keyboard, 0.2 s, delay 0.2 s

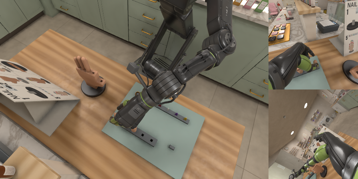R -349 302 731, 45 -17 -88, -89 -5 -45, 96, tips 15 -12 123, 21 106 124, 4 106 125, -13 107 122, -28 104 102. L -59 526 193, -46 84 29, 52 -1 85, 17, tips 15 -24 125, 15 -69 126, 7 -44 74, -10 -40 66, -21 -39 59. Base. Camera 643, 1 87 48, 100 -1 0

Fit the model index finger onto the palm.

L> f3 w2 x4 thumb 1 -4 -1 index 1 5 -1
